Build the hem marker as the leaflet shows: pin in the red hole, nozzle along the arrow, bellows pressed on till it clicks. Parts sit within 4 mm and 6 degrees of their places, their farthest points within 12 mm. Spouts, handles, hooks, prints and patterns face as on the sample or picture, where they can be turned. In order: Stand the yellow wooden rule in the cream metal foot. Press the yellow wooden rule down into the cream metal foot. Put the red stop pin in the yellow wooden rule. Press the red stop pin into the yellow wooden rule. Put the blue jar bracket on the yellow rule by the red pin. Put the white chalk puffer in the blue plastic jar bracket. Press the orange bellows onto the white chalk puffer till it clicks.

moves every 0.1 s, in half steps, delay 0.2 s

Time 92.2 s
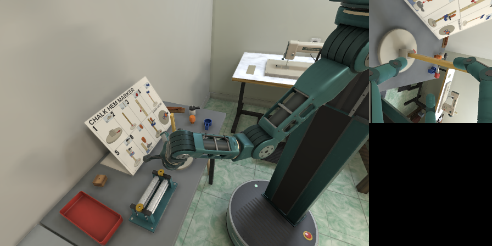C539 R484628369496551586542423548090t500446653i546526652m454526652e554605348

hold
R498500499504502500500
R498500499508504501500
R496502500515508501500
R496502500519510501500
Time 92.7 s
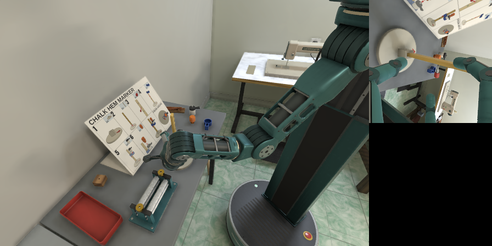C539 R484628370497549587543422545090t500446653i546526652m454526652e554604347

R494504504525514501500
R493506506530516501500
R495510509532516500500
R496510511532514501500
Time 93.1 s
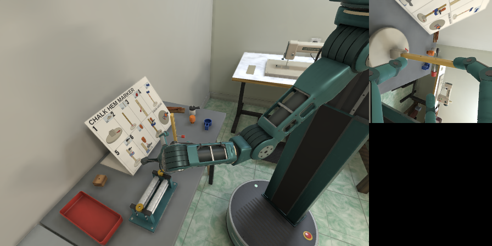C539 R483629371506533594547416527090t500446653i546526652m454526652e550600344

R500512523527510502500
R503514537521508502500
R507512550511504500500
R508508552504502500500
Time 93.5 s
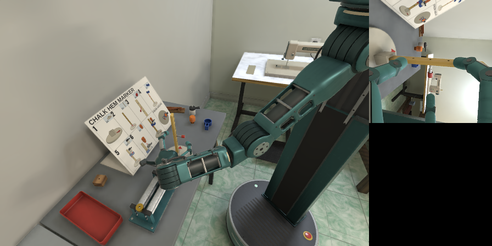C539 R483630375514514598549413505090t500446653i546526652m454526652e545594342

R506506545
R505504532
R504502517
hold
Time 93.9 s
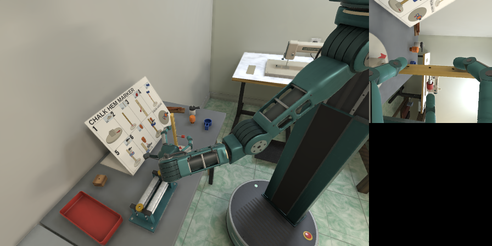C539 R485632385515512598549413503090t500446653i546526652m454526652e547598347

R500500500
hold
Rt500502500i498499500m501499500
R500502500498500499500t500505500i496498500m504498500
R502502501t500502500i497498500m503498500
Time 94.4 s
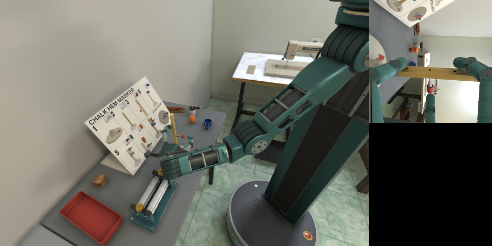C539 R485632385515512598549413503089t500447653i545526652m454526652e547599347

R502502501498500499500t500509499i489493499m512493499
Rt500503500i497498500m503498500
Rt500507500i495497500m505497500
Rt500510500i493496500m507496500
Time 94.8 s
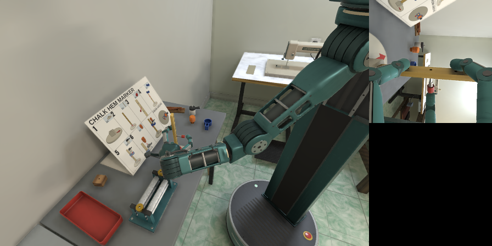C539 R485632385515513598548413504072t500454652i537522652m462522652e548599347

Rt500512500i490494500m510494500
Rt500512500i497498500m499500500
Rt500503499i496498499m506497499
Rt500510496i487492495m517490494
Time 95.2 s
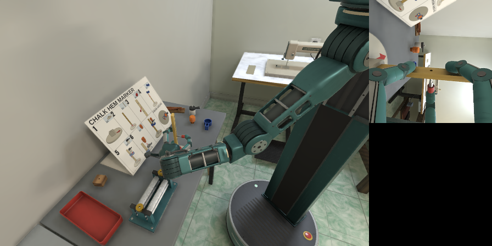C539 R485632385515513598548413504060t500464653i531518652m464521653e548599347

Rt500517493i477487490m528484489
Rt500519493i477487490m528484488
Rt500518494i481489491m526485489
Ri485491493
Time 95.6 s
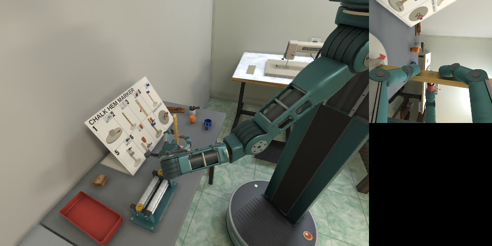C539 R485632385515513598549413504036t500474649i518511647m473516650e548599347

hold
Rt500509496i488493494m524486490
Rt500508497i490494495m523487491
Rt500504498i494497497m518490493
Rt500494502i506503502m507496498
Rt500485503i516509504m497502501
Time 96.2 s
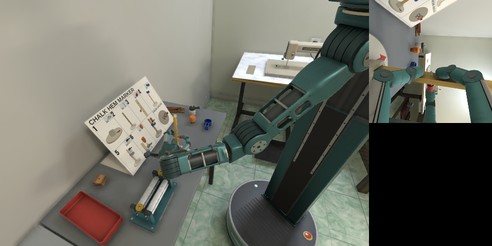C539 R484632385515513598549413504033t500477649i516509648m472516651e547599347

Rt500485503i517510504m494503501
Rt500487502i515508503m493504501
Rt500495501i506504501m496502501
Rt500499500i501501500m499501500
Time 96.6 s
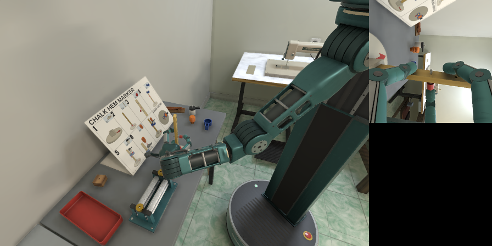C539 R485632385515513598549413504060t500461652i533519652m467519652e548599347

Rt500502500
R499498491
R498496482t500502500i499499500m502499500
R495494464497498501500t500502499i497498499m503498499
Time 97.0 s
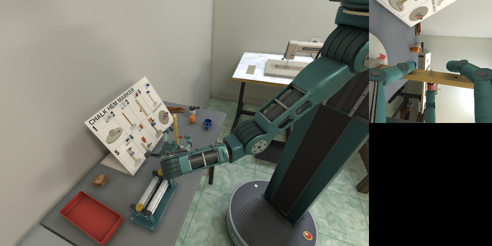C539 R485632385515513598548413504063t500461653i535520652m466520652e547599347

R495492447495498502500t500506498i492495498m508495498
R500492449487496506500t500501500i500500501m501500500
R507494464479492509500t500504500i496498500m504498500
R517496477472490511500t500499501i502501501m497502501
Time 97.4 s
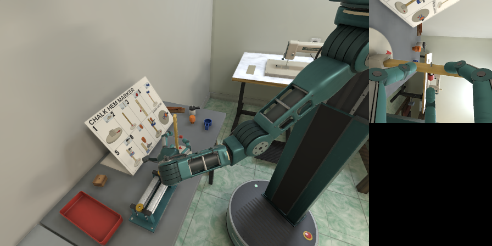C539 R484631376513518598550414509052t500465651i530517652m471517651e547597343

R523496479470490512500
R526500478467490513500
R526504476467488513500t500499500
R526508476467488513500
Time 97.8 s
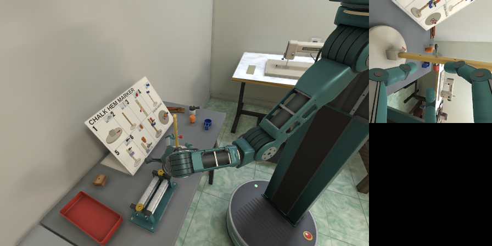C539 R488631371503539592555423531056t500464652i531518652m469518652e557606346

R529514475468488511500
R527518474466488511500
R528524472466488511500
R527528468466488511500
